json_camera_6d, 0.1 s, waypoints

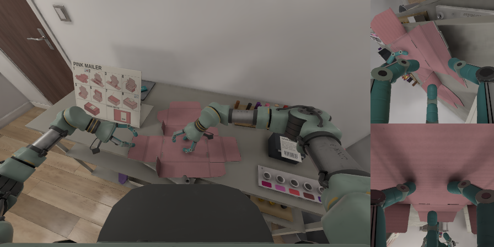R -18 94 700, -53 54 65, -43 49 -76, 58, tips 0 -38 146, 32 17 146, -33 19 146. L -250 81 658, 75 43 50, -66 50 57, 50, tips 0 37 148, 27 -16 147, -27 -16 147. Base. Head 0 49. Camera 616, 0 -66 -75
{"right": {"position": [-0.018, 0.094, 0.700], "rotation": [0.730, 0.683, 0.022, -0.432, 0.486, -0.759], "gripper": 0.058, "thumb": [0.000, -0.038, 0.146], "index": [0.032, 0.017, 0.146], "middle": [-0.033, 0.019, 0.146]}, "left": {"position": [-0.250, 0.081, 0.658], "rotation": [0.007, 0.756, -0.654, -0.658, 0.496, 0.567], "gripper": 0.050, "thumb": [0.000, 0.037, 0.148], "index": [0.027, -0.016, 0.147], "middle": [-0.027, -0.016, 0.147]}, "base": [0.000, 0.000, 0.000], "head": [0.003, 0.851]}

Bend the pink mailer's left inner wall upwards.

{"right": {"position": [-0.017, 0.111, 0.712], "rotation": [0.729, 0.685, 0.019, -0.427, 0.476, -0.769], "gripper": 0.083, "thumb": [0.000, -0.045, 0.148], "index": [0.060, 0.020, 0.149], "middle": [-0.033, 0.019, 0.146]}, "left": {"position": [-0.215, 0.062, 0.636], "rotation": [0.000, 0.755, -0.656, -0.645, 0.502, 0.577], "gripper": 0.045, "thumb": [0.000, 0.028, 0.146], "index": [0.027, -0.016, 0.147], "middle": [-0.027, -0.016, 0.147]}, "base": [-0.001, 0.000, 0.000], "head": [0.015, 0.849]}
